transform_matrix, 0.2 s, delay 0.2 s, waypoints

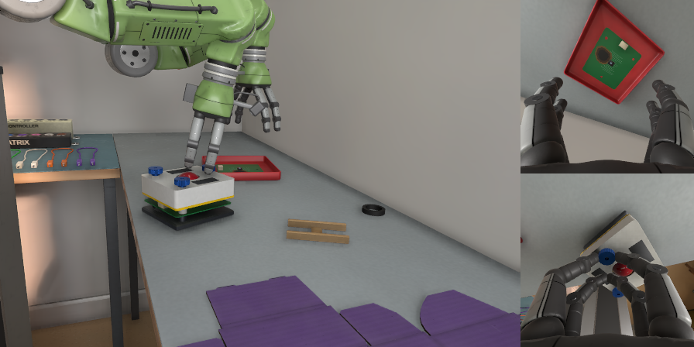R 355 137 91, -20 -7 -98, 32 -95 0, 19, tips 18 -18 146, 18 17 146, -18 5 146, -18 -6 146. L 367 453 127, 0 0 -100, -85 53 0, 126, tips 18 73 147, 18 -73 147, -18 -73 147, -18 73 147. Base. Camera 632 -545 270, -22 94 -26, 97 24 4
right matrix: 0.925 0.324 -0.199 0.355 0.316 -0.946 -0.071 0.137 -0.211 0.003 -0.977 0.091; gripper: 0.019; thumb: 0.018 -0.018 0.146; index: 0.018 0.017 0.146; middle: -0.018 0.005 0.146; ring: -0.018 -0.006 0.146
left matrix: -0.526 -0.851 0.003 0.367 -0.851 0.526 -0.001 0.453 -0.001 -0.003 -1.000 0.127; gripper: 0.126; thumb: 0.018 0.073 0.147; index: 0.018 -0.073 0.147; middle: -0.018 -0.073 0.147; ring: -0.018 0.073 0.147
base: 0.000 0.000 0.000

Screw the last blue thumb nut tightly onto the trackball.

right matrix: 0.959 -0.198 -0.204 0.355 -0.194 -0.980 0.038 0.146 -0.208 0.003 -0.978 0.091; gripper: 0.005; thumb: 0.018 -0.010 0.143; index: 0.018 0.003 0.141; middle: -0.018 -0.010 0.139; ring: -0.018 0.007 0.139
left matrix: -0.532 -0.847 0.008 0.368 -0.847 0.532 0.001 0.454 -0.005 -0.006 -1.000 0.127; index: 0.018 -0.072 0.147; middle: -0.018 -0.072 0.147
